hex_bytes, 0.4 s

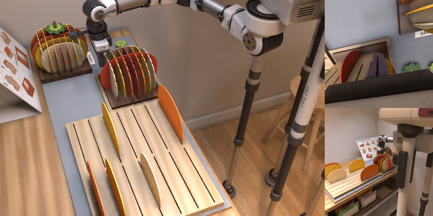R -223 909 1195, 0 100 1, -37 -1 93, 2. Base. Camera 1016, 0 69 72, 100 -1 0

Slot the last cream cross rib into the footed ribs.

800800800800800800E19800800800
